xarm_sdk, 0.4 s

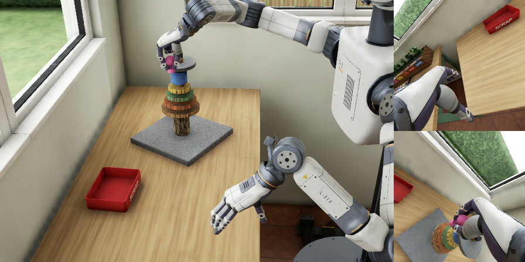R 622 -259 340, -2 -15 -99, 92 -38 3, 8, tips 16 35 124, 24 56 125, 6 59 126, -10 41 60, -21 40 54. L 492 320 161, 0 0 -100, -100 0 0, 96, tips 15 12 123, 21 -106 124, 4 -106 125, -13 -107 122, -28 -104 102. Base. Camera 658 1204 958, -7 -86 -51, -99 10 -3
right.set_servo_cartesian([621.6, -258.5, 339.6, 178.0, 8.3, 67.4])
right.set_gripper_position(69)
right.move_thumb(15.5, 34.8, 123.8)
right.move_index(23.7, 56.4, 124.8)
right.move_middle(6.0, 58.8, 125.6)
right.move_ring(-9.7, 41.3, 59.6)
right.move_little(-21.2, 40.2, 54.0)
left.set_servo_cartesian([491.9, 320.3, 161.5, -180.0, 0.1, -90.0])
left.set_gripper_position(850)
left.move_thumb(15.0, 12.0, 123.1)
left.move_index(21.1, -105.7, 124.2)
left.move_middle(4.0, -106.2, 125.3)
left.move_ring(-12.6, -106.9, 121.5)
left.move_little(-28.2, -104.4, 102.2)
base.move(0.0, 0.0, 0.0)

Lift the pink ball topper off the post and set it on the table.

right.set_servo_cartesian([640.4, -202.1, 250.1, 175.9, 7.2, 59.9])
right.set_gripper_position(59)
right.move_thumb(15.2, 35.2, 123.9)
right.move_index(23.7, 57.3, 124.8)
right.move_middle(6.1, 56.8, 124.7)
right.move_ring(-9.7, 41.3, 61.6)
right.move_little(-21.2, 40.2, 56.0)
left.set_servo_cartesian([492.0, 320.4, 161.5, -180.0, 0.0, -90.0])
base.move(0.0, -0.1, 0.0)
